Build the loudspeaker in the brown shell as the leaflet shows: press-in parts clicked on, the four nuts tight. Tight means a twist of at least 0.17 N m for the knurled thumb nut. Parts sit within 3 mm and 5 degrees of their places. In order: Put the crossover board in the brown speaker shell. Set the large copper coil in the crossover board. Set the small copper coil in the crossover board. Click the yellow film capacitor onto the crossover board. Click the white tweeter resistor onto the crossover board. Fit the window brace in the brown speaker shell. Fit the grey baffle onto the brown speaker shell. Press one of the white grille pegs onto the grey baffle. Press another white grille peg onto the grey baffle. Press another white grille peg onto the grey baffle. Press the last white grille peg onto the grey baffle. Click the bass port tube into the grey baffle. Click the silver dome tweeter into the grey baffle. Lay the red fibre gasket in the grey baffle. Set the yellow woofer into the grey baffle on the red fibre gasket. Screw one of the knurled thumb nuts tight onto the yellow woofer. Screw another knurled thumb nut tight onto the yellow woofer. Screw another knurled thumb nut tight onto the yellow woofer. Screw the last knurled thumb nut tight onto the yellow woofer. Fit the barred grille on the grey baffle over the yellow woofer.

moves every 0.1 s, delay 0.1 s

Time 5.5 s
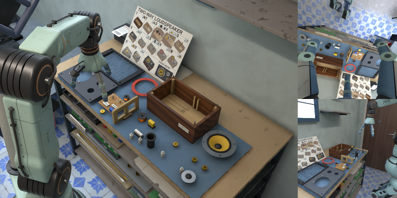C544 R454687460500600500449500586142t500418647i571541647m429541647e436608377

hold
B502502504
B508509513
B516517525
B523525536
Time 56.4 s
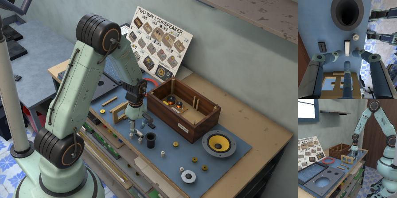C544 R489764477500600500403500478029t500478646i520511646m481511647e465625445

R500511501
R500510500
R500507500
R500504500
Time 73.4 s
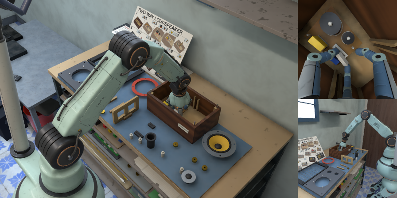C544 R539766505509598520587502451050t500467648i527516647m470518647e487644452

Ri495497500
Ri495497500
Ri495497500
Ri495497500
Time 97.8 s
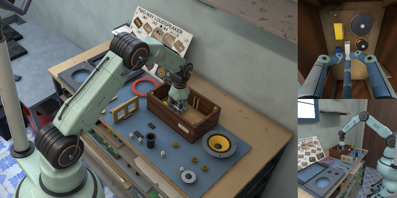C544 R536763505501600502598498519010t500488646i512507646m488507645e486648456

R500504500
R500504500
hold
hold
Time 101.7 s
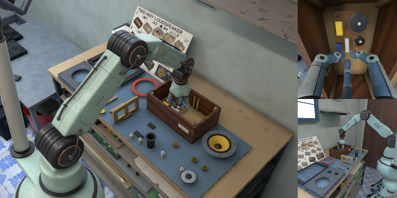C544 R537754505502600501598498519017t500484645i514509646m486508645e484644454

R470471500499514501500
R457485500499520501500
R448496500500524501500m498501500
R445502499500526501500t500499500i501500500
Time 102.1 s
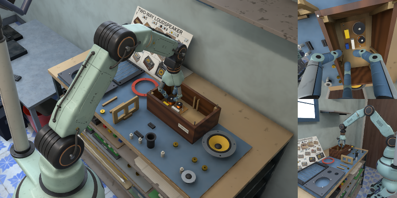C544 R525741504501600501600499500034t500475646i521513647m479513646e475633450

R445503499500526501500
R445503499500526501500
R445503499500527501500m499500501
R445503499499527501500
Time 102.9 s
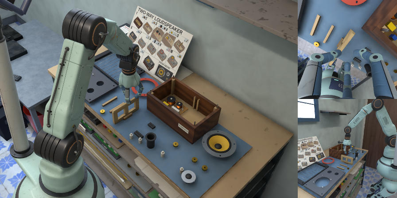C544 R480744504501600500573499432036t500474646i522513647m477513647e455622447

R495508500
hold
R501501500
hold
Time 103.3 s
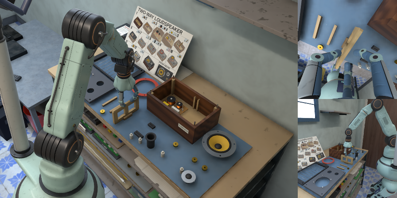C544 R476748504500600500568500427036t500474646i522513647m477513647e455623448

hold
hold
R500507500
R500513500
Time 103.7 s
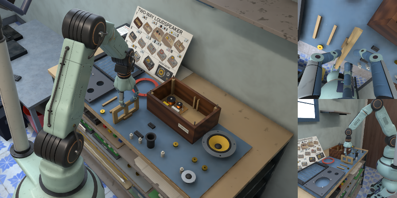C544 R476748504500600500568500427036t500474646i522513647m477513647e455623448

R500515500
R500514500
R500510499
R500505500
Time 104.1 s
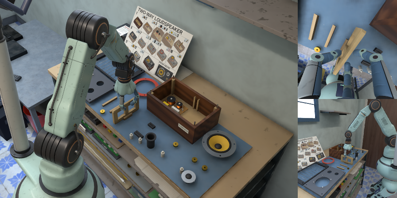C544 R476755504500600500568500427036t500474646i522513647m477513647e456625452

R500502500
hold
Rt500505500i496497500m505497500
hold
Rt500505500i496497500m505497499
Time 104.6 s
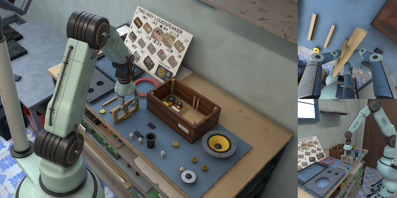C544 R476755504500600500568500427034t500475646i522512647m478513647e457626453

Rt500505500i495498500m505497499
Rt500505500i495498500m505497500
Rt500505500i495498500
Rt500505500i495497500m504498500
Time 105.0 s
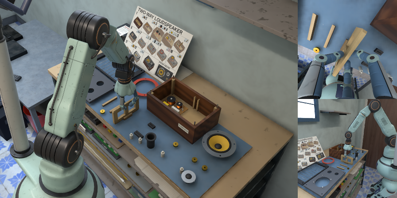C544 R476755504500600500568500427020t500482646i516509647m484509647e457626453

Rt500499500i495497500m501499500
Ri495496499
Rt500502499i498498499m501498499
Rt500510496i493495495m509494495
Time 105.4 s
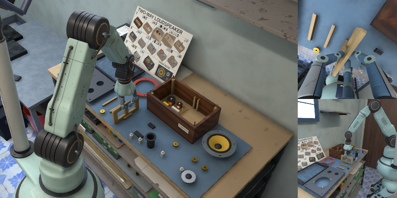C544 R476755504500600500568500427016t500482647i511508647m486508647e457626453

Rt500516493i487491491m516491491
Rt500519491i482488488m519488488
R500500500t500517491i484488488
Rt500517491i486488489
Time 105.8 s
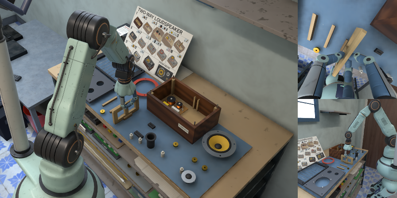C544 R476756504500600500568500427007t500485647i506507644m494507644e457626453

Ri487488490
hold
R500497500
R500486500
R500472500
R500457500
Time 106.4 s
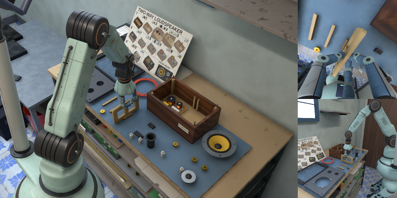C544 R476753504500600500568500427006t500485646i506507644m494507644e456625451

R501449500
R502446500499499500500
R504449501
R513456500
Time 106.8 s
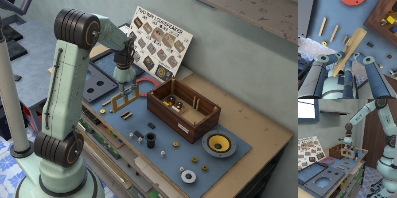C544 R476733504500600500568500427006t500485646i506507644m494507644e451617440

R524465499
R536480498
R546492498
R552500498
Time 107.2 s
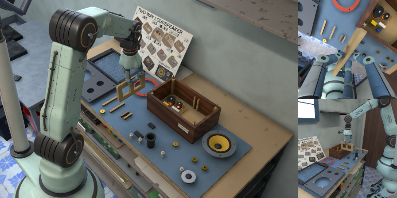C544 R483718503500600500569500427006t500485646i506507644m494507644e451615435

R554503498
R555505497
R555505497
R555505497500501499500
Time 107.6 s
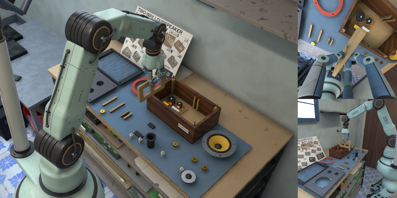C544 R506718502500600500569500427006t500485646i506507644m494507644e461620440

R554505497
R554505497
R552506497
R543511498
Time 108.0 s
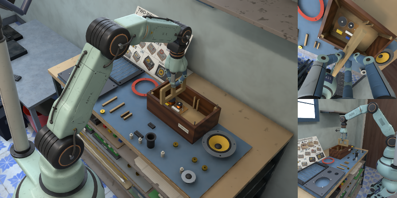C544 R532720501500600499568500427006t500485646i506507644m494507644e474629444

R529516499
R514513500
R504507500
R500502500
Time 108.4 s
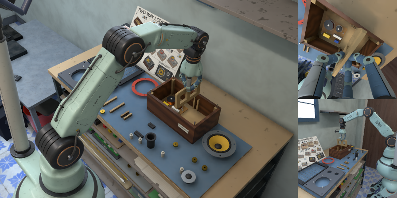C544 R546725500500600499568500427006t500485646i506507644m494507644e483637447

R499501500
hold
R500500500
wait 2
R500500499502500501500
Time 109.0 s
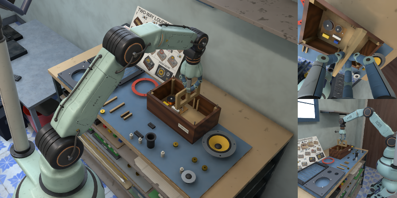C544 R546726500500600499568499427006t500485646i506507644m494507644e483637447

R500501499503500502500
R500501499503500503500
R500502499503500503500
R500508499
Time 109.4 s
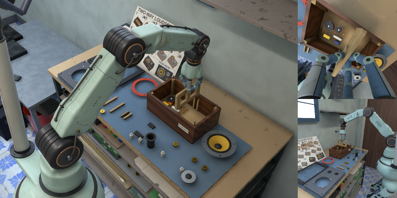C544 R546727500498600503568504427006t500485646i506507644m494507644e484637447

R499514499
R499518500
R500519500
R500520500
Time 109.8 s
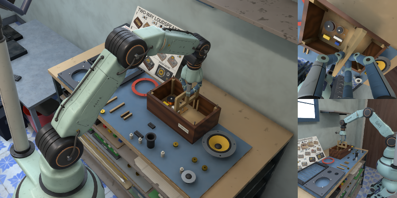C544 R546732500496600504568506427006t500485646i506507644m494507644e485639447

R500520500
R500520500
R500519500
R500518500
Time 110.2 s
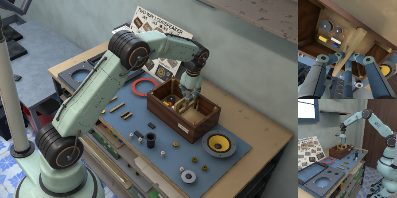C544 R546741500496600504568506427006t500485646i506507644m494507644e487642449

R499519499
R500519499
R500517500
R500511500
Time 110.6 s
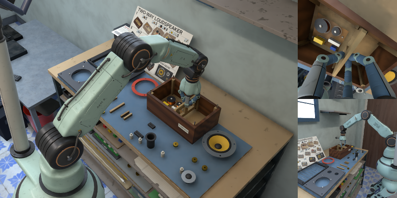C544 R546749500496600504568506427006t500485647i506507644m494507644e489645450

R500506500
hold
R500500500
hold
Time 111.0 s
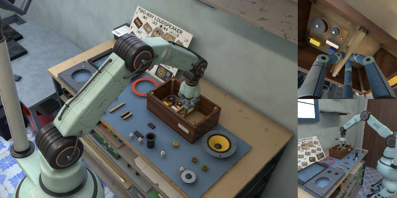C544 R546752500496600504568506427006t500485646i506507644m494507644e490646451

hold
Rt500515492i489490491m511491492
Rt500506496i499496497m501496497
Rt500495499i511503501m490503501
Rt500492500i515505503m486505503
R500500500t500492500i516506503m484506503
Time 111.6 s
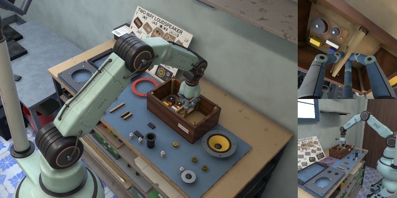C544 R546752500496600504568506427013t500482646i510508644m490508644e490646451

Rt500495501i509504502m491504502
Ri503501501m497501501
Rt500500501
R500492500t500501500
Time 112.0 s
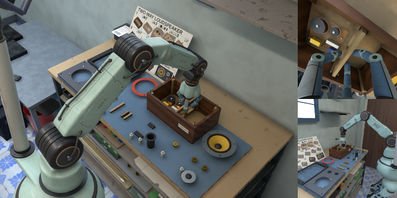C544 R546752500496600504568506427034t500475647i522512647m478512647e490646451

R500479500
R499465500
R498454501
R492456504500497500500t500489500i509506500m490506500
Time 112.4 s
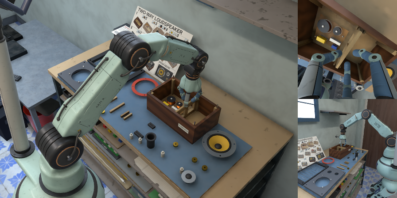C544 R546741500497600505568506427032t500476647i521512647m479512647e487643449

R480468508500494500500t500477500i520512500m480512500
R467484514500490500500t500472500i524514500m476514500
R456499518500487499500i518510499
R451508519500486499500
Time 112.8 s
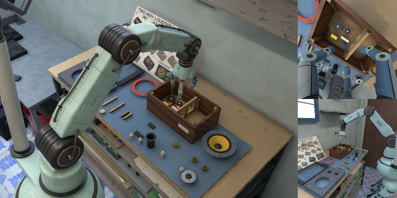C544 R535730504497600504576505435079t500451647i541524648m459524647e480635447

R449511520499485499500
R450511520499485500500
R449511520500485500500
R450511520501485500500
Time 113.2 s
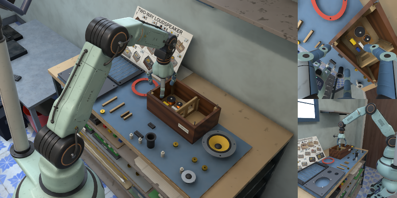C544 R514735513498600503588503453092t500446647i547527647m454527647e471631450

R450511519500485500500
R450511519500485500500
R450511520500485500500
R450511520500485499500
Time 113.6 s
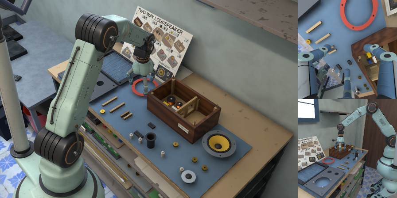C544 R492740521498600503597502474092t500446647i547527647m453527647e462629454

R450512520500485499500
R449511520500485500500
R450511520500486500500
R451511519500486500500
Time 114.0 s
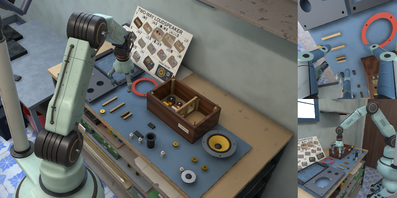C544 R470744530499600502600501496092t500446647i547527647m453527647e454631460

R450511519500485500500
R450512520500485500500
R450512520500485500500
R450511520500485500500
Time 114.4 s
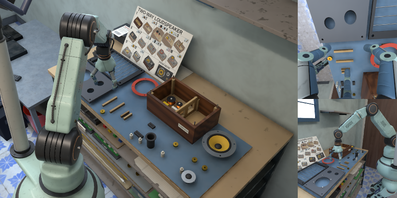C544 R449750538500600501598500518092t500446647i547527647m453527647e445635468

R450511519500485500500
R450512519500485500500
R451511520500485500500
R457514517500487501500
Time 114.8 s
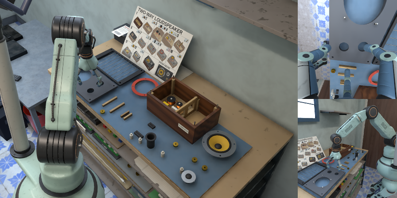C544 R427754547501600500592499540092t500446647i547527647m453527647e435642475

R467519513500490501500
R481518508500495500500
R492511503501498500500
R499505500
